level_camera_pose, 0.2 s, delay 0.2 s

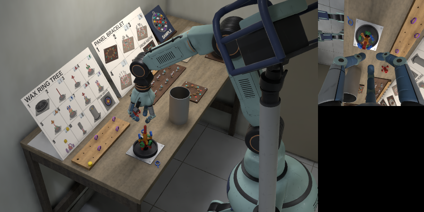R -54 1027 1127, -1 100 1, -71 -2 70, 30, tips 0 -23 147, 20 12 147, -20 11 146. Base. Camera 1186, 1 65 76, 100 -1 0
R487757532499600501429498570030t500500500i500500500m500500500 B500500500

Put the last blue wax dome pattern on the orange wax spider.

R491753524499600501415498552019t500506500i496497500m504498500
